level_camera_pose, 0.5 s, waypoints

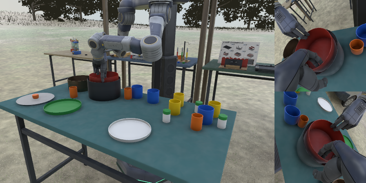R -226 285 1279, -1 99 15, 13 15 -98, 35, tips 15 22 124, 23 72 125, 6 72 125, -10 41 67, -22 39 60. L -200 286 1063, 2 99 -15, 11 -15 -98, 34, tips 15 -22 124, 24 -71 125, 6 -71 125, -10 -40 66, -21 -39 60. Base. Camera 426, 0 32 95, 100 0 0
R444571570499599515513515402035t500500500i500500500m500500500r500500500l500500500 L450572516502599485511485402034t500500500i500500500m500500500r500500500l500500500 B500500500

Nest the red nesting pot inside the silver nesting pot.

R443585571498598517512517402015t500500501i498481495m499481492r500500501l500501500 L450585514502598482511482402017i497522493m499518494l501500499
